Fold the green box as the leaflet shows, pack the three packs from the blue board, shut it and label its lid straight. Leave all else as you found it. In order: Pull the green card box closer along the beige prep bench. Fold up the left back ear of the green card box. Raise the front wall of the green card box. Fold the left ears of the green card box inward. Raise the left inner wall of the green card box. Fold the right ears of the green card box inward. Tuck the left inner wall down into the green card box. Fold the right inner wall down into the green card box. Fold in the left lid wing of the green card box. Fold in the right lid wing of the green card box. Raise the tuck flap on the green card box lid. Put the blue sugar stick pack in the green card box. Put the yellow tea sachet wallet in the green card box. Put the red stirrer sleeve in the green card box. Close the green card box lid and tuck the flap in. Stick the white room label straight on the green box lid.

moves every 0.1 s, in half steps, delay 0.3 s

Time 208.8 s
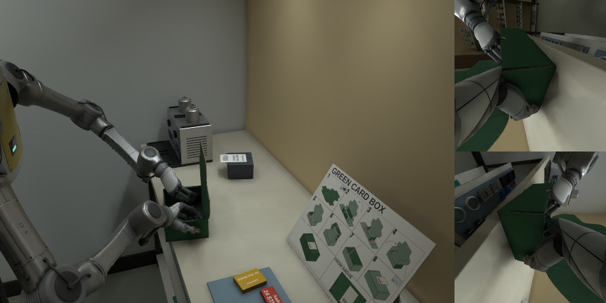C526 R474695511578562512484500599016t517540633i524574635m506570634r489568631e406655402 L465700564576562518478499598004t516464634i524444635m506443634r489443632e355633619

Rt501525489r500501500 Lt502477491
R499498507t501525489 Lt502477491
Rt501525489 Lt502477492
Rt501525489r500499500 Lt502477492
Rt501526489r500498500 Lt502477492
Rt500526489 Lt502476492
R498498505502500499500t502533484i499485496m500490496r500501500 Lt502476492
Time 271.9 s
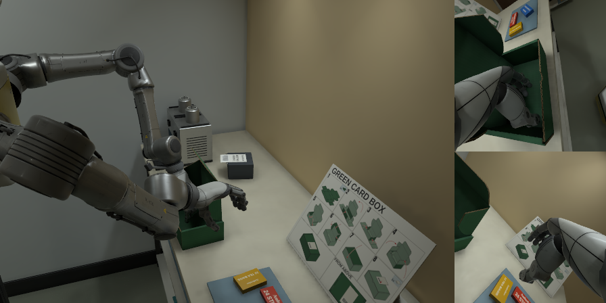C526 R501650458533593516571465561071t512508634i525594635m506594636r489594631e431560372 L455689536482597516427476565059t513483634i526400636m506415635r488415632e410564589

R531562421488496523500 L447452569491484499500i500502500
R528562425487496521500 L443464581489482500500
R524566429489496520500 L448470588489482500500
R521568437491496515500 L456474591491484499500
R513564460495498509500 L465482591493486499500
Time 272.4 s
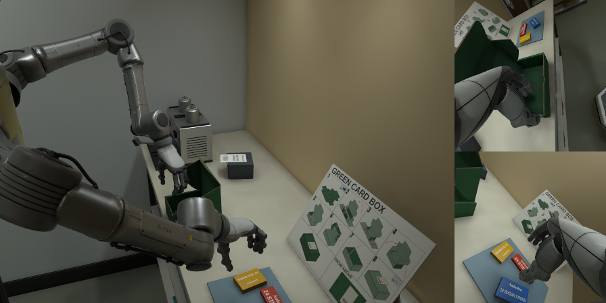C526 R509665435510599506573488567071t512508634i525594635m506594636r489594631e429574369 L445671546482598510422480559052t513483634i525415635m506415635r488415632e395552608

R504550483497500503500 L475488589493488499500
R499528498 L483492573494492501500
L487496551496494502500
L491496525
L495498509
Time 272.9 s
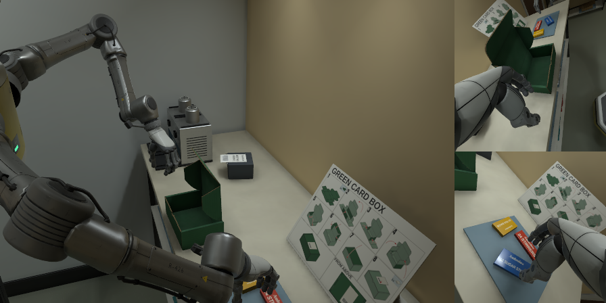C526 R513681423499600501572500569071t512508634i525594635m506594636r489594631e431586371 L436666568484599500414486549052t513483634i525415635m506415635r488415632e375550625

hold
hold
hold
hold
R496496502 L494498502
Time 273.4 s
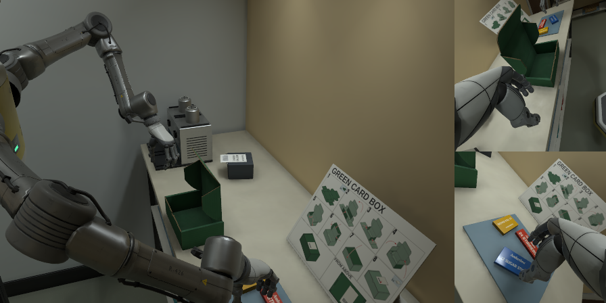C526 R513682423500600501572500569071t512508634i525594635m506594636r489594631e431586371 L435665573483599499413486548052t513483634i525415635m506415635r488415632e374550626

R494494501 L494498502
hold
L496498502
hold
hold
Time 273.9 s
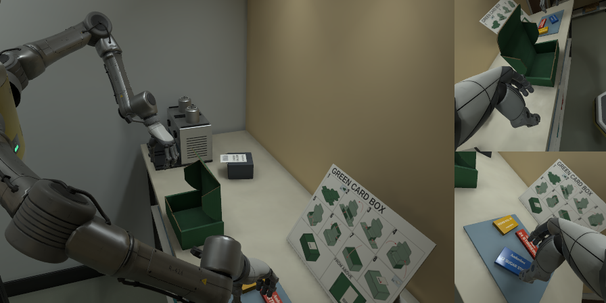C526 R513681423500600500572500569071t512508634i525594635m506594636r489594631e431585371 L435665573483599499413486548052t513483634i525415635m506415635r488415632e373549626

R496514502
R496532502 L496500502
R496550502
R496556502
R496556500
R496548500
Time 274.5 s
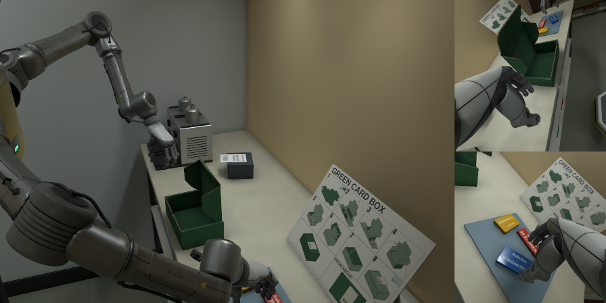C526 R513686423500600501572500569071t512508634i525594635m506594636r489594631e431590372 L434665574483599499413486548052t513483634i525415635m506415635r488415632e373549626

R496536502
R496522502
R498510501
hold
hold
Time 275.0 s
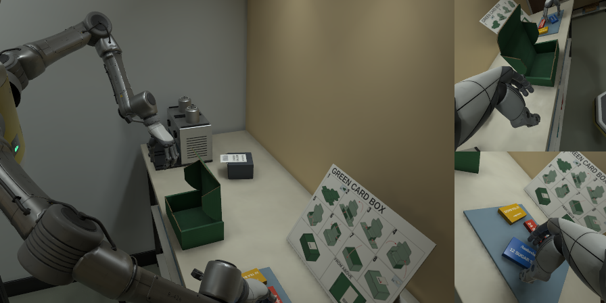C526 R513699423500600501572500569071t512508634i525594635m506594636r489594631e431601375 L435665573483599499413486548052t513483634i525415635m506415635r488415632e373549626

hold
Rt501504500i500496500m500496500r500496500
Rt501505500i500495500m500495500r500495500
Rt501505500i500495500r500495500
Rt501505500i500495500m500495500r500495500
Rt501504500i500495500m500495500r500495500
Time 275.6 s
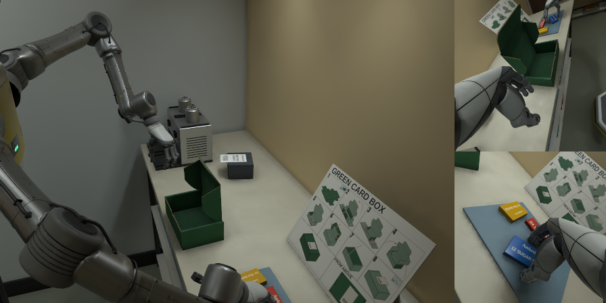C526 R513700423500600501572500569065t512511634i525591635m506591636r489591631e431601375 L434665574483599499413486548052t513483634i525415635m506415635r488415632e373549626

Rt501504500i500495500m500495500r500495500
Rt501504500i500495500m500494500r500495500
Rt501504500i500495500m500494499r500495500
Ri500495500m500494499r500495500
Rt500499500i500501500m500495500r499500500
